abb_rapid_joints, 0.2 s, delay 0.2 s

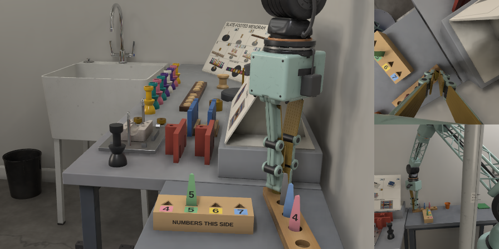R joints -31 47 96 0 37 71, 735 425 50, 0 0 -100, 65 76 0, 14. Torso joints 164. Camera 664 -353 375, -13 95 -28, 99 14 1
MoveAbsJ [-31.0,47.3,96.1,0.2,36.7,71.2], vmax, fine, tool0;
g_MoveTo 14.0;
Set_torso [164.0];

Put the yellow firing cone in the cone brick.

MoveAbsJ [-30.8,42.8,97.7,0.1,39.5,63.1], vmax, fine, tool0;
g_MoveTo 0.3;
